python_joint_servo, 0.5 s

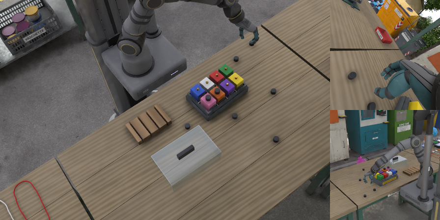R joints -43 19 27 105 -53 42 79, 306 415 101, 0 0 -100, 91 41 0, 32, tips 13 17 104, 20 62 105, 6 61 105. Torso joints 521. Base. Camera 1025 -375 1285, -47 23 -85, 57 81 -10
arm.servo_j([-0.752, 0.326, 0.475, 1.827, -0.933, 0.733, 1.373])
arm.gripper.move(0.032)
arm.move_thumb(0.013, 0.017, 0.104)
arm.move_index(0.020, 0.062, 0.105)
arm.move_middle(0.006, 0.061, 0.105)
torso.move(0.521)
base.move(0.000, 0.000, 0.000)

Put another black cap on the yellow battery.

arm.servo_j([-0.905, 0.567, 0.432, 1.694, -1.113, 0.704, 1.515])
arm.move_thumb(0.013, 0.016, 0.104)
